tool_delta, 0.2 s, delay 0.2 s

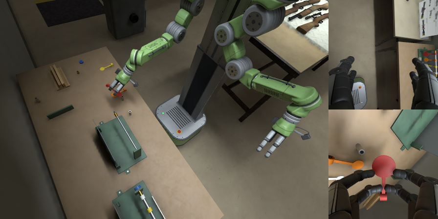R -198 840 598, -54 77 -33, -19 -50 -85, 35, tips 18 -24 130, 18 27 130, -18 10 130, -18 -9 130. L 560 687 242, -17 86 -48, -79 -41 -46, 126, tips 18 74 147, 18 -74 147, -18 -74 147, -18 74 147. Base. Camera 948, 10 86 50, 99 -12 0

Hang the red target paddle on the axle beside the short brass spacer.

R540547510489488451485t500505498i500495498m500495497r500503499 B500500500
